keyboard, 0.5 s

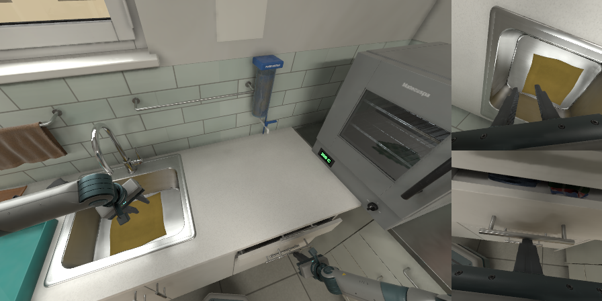R 364 1026 262, -17 82 54, 96 0 29, 0. L -333 637 332, 0 95 32, -68 24 -69, 39. Base. Head 3 45. Camera 1668, 0 71 71, 100 0 0

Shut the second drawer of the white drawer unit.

R> a3 w10
